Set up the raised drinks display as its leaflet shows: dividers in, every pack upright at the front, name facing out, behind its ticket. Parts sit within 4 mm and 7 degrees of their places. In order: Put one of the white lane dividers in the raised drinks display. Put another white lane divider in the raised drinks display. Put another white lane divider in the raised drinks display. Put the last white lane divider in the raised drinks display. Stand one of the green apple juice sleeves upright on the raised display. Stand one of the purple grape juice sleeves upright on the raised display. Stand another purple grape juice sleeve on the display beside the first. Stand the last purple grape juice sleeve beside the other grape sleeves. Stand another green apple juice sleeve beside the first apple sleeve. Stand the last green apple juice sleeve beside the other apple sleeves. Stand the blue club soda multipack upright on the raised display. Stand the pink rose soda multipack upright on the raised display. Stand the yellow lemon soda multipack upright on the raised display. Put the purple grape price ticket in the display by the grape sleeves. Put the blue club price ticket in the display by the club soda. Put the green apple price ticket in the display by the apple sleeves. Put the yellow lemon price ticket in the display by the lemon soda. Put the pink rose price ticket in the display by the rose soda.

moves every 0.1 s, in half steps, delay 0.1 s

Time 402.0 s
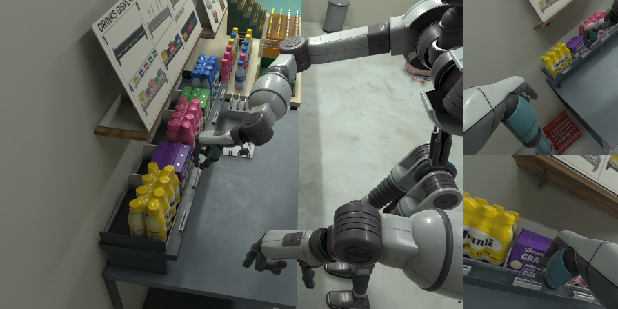C542 R481720478465593493411469535000t521548653i525566654m509556579e569663578 L534683354500600500595500469085t521514652i522370652m509446593e669627324

hold
hold
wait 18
R498510501498500501500
R498520501496500501500
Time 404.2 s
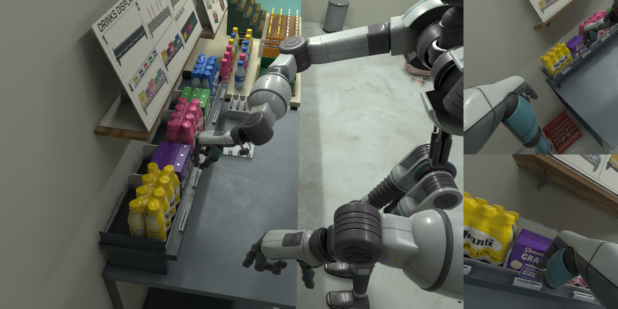C542 R481720478465593493411469535000t522548653i525566655m509556579e569663578 L534683354500600500595500469085t521514652i522370652m509446593e669627324

R500524503
R500518503500500500500
R500512503
R498508501503500500500
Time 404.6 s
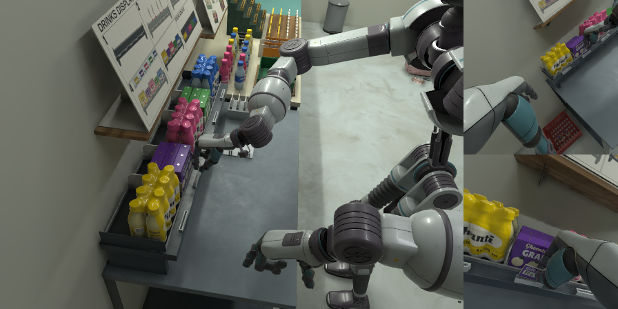C542 R481724478465593492411470535000t522548653i525566655m509556579e570666578 L534683354500600500595500469085t521514652i522370652m509446593e669627324

R497506500504500499500
R498506497507502500500
R496508498509502499500
R496508498509502499500
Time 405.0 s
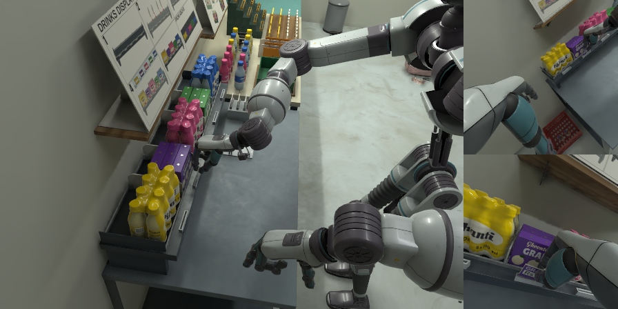C542 R480725478465593495412468534000t522548653i525566655m509556579e569666575 L534683354500600500595500469085t521514652i522370652m509446593e669627324

R494508499507502500500
R496510498506502498500e494494485
R496512498506500498500
R496510498507500500500
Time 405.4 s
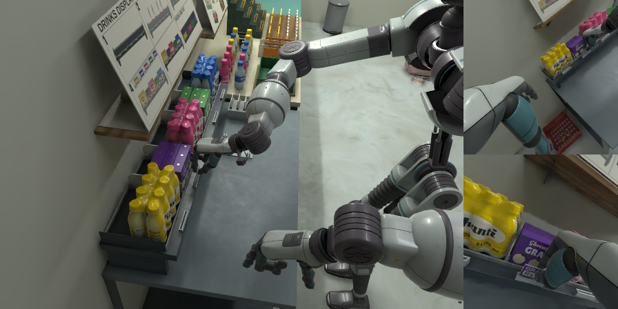C542 R479727477466594500412468534000t522548653i525566655m509556579e568665572 L534683354500600500595500469085t521514652i522370652m509446593e669627324

hold
hold
hold
hold
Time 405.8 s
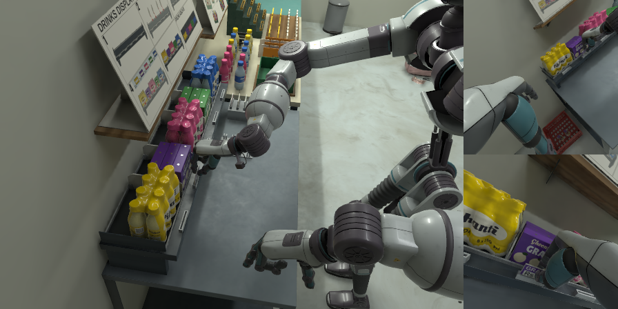C542 R479727477466594503412467533000t522548653i525567655m509556579e568665571 L534683354500600500595500469085t521514652i522370652m509446593e669627324

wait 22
Rt501510497
hold
hold
hold
hold
hold
hold
hold
hold
hold
hold
hold
hold
hold
hold
hold
Rt502509497
Rt501504499i501496499
Rt500499500i500501500
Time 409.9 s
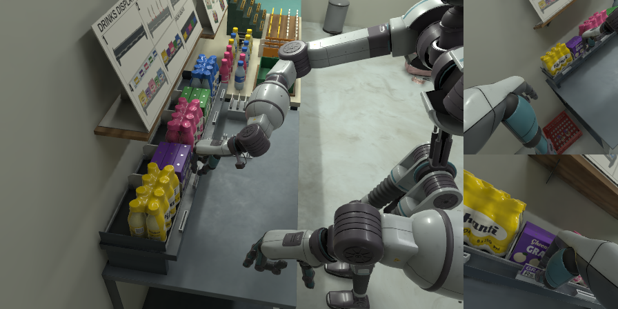C542 R479727477466594503412467533000t522548653i525567655m509556579e568665571 L534683354500600500595500469085t521514652i522370652m509446593e669627324

hold
Rt500499500
Rt500499500i500501500
Rt500498500i499502500
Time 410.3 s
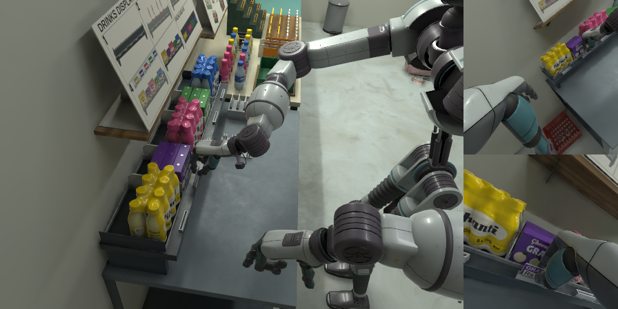C542 R479728477466594503412467533000t521546653i525569655m509556579e568665571 L534683354500600500595500469085t521514652i522370652m509446593e669627324

Rt500494500i499506500m500499502
Ri499506500m500501505
R499500498t500497500m500500506
Rt500499500m500499509
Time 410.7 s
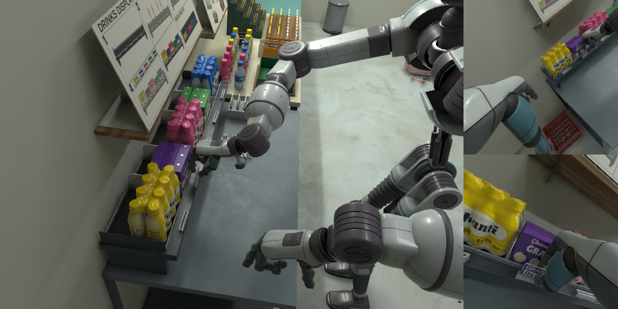C542 R479728477466594503412467533004t521541653i524574655m509556583e568665571 L534683354500600500595500469085t521514652i522370652m509446593e669627324

Rm500498507
Rm500499503
Rm500500503
Rm500500503
hold
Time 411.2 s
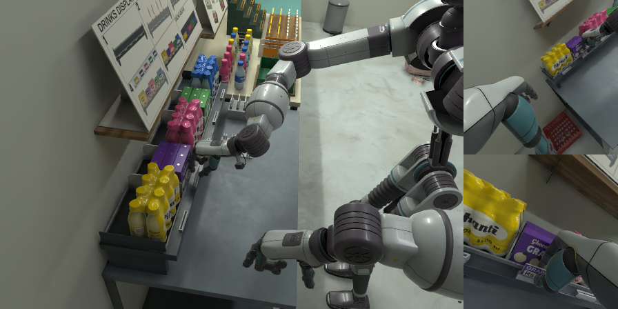C542 R479728477466594503412467533003t521541653i524575655m509555590e568665571 L534683354500600500595500469085t521514652i522370652m509446593e669627324

Rm500500502
hold
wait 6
R501480502t500498500i500501500
R506460501
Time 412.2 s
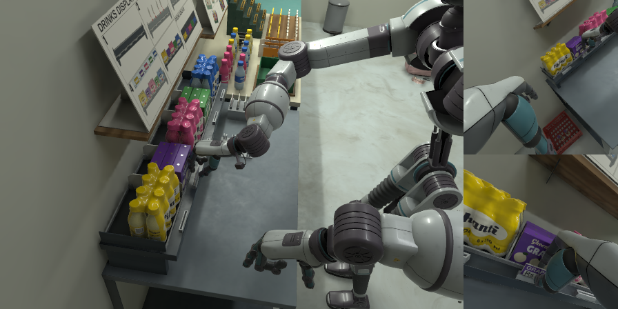C542 R479728477466594503412467533003t521541653i524575655m509555593e568664571 L534683354500600500595500469085t521514652i522370652m509446593e669627324

R520450511t500499500e496474522
R536458526e500476539
R538476559502500499500e512486567
R539498587e523496586
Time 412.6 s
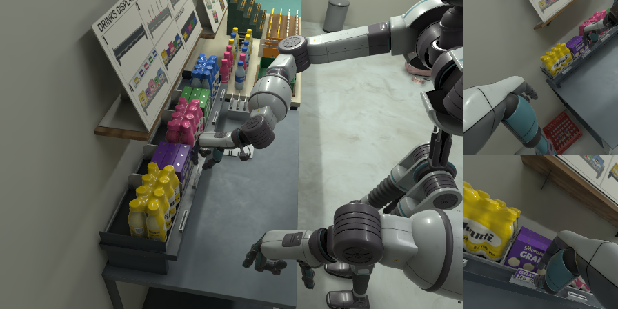C542 R484718481465594503412466533005t521540653i524576655m509555593e568660580 L534683353500600500595500469085t521514652i522370652m509446593e669627324

R536508604e533498599
R536508604e537496599
R538508603e542494595
R537508601e545492593
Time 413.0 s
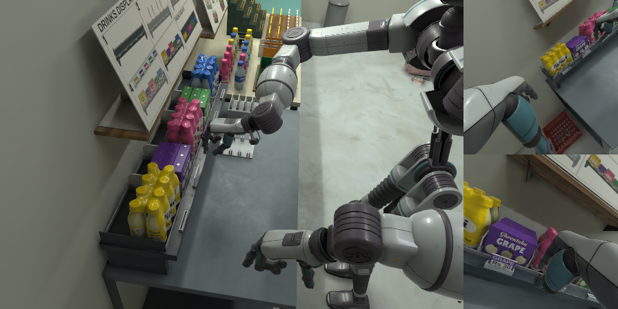C542 R492719502466594503412466533005t521540653i524576655m509555593e576659601 L534683354500600500595500469085t521514652i522370652m509446593e669627325

R535508602500502497500e551490591
R536510604e555490589
R535506602e559486585
R537510601e563486583
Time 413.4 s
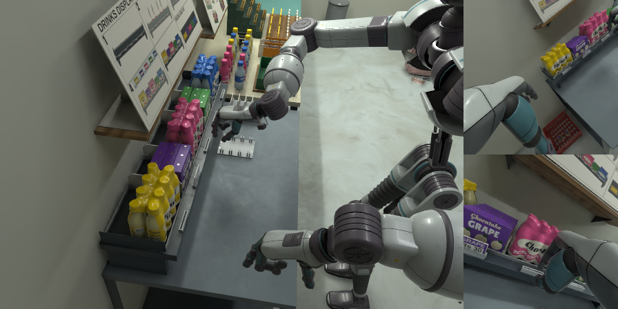C542 R500720524466594503412467533005t521540653i524576655m509555593e588657620 L534683354500600500595500469085t521514652i522370652m509446593e669627324

R537506601e566482581
R537508601e569482578
R537508601e574482575
R537508601e578480570
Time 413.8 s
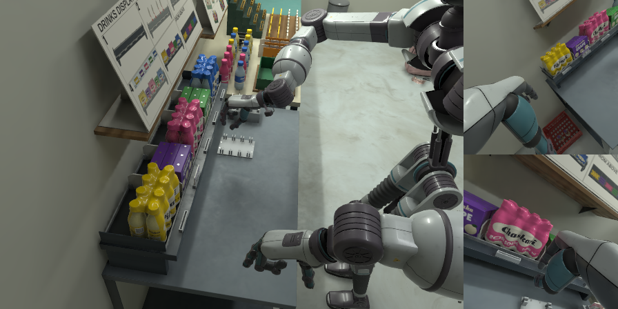C542 R508722546466594504412467533005t521540653i524576655m509555593e603653637 L534683354500600500595500469085t521514652i522370652m509446593e669627324

R537508601e580478566
R535506602e582476562
R535508602e584476558
R537506601e587474554
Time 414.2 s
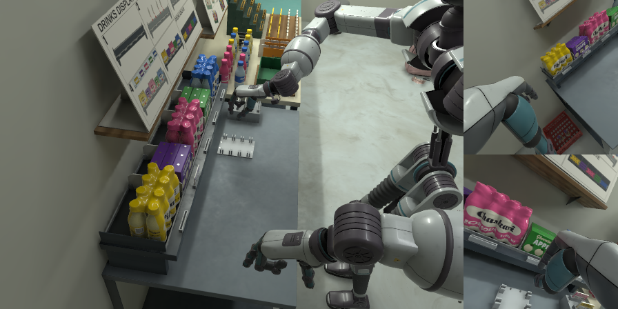C542 R515724568466594504412467533005t521540653i524576655m509555593e621648651 L534683354500600500595500469085t521514652i522370652m509446593e669627324

R537506601e588474549
R537508601502500499500e589474543
R537508601e588472539
R537506601e587470534
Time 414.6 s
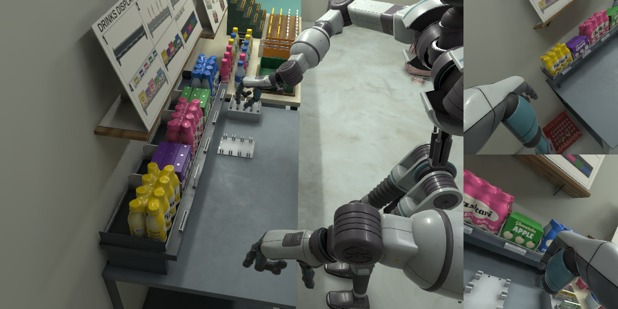C542 R523725589467594505411467533005t521540653i524576655m509555593e640642660 L534683354500600500595500469085t521514652i522370652m509446593e669627324

R537508601e587472530
R535506600e583472525
R535508600e580474520
R535510595e572476516
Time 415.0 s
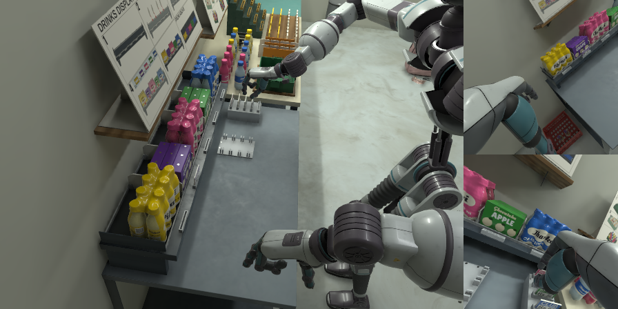C542 R531727611467594505411467533005t521540653i524576655m509555593e657637666 L534683354500600500595500469085t521514652i522370652m509446593e669627324

R527520577
R519536552
R509540528
R501538509
